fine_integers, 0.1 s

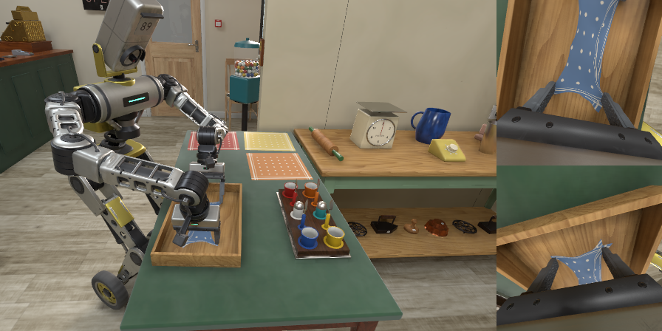R 557 -247 21, -13 26 -96, -89 -45 0, 82. L 466 -84 22, 15 -29 -94, -89 -46 0, 87. Base. Camera 907 -696 543, -38 80 -46, 89 45 4
55715,-24734,2136,-25239,15590,3731,8230,46558,-8423,2163,25042,-15321,4231,8656,0,0,0

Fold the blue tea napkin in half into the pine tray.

55346,-24897,1283,-25440,15772,4098,8198,46663,-8249,1520,25131,-15317,3969,8718,-23,0,0
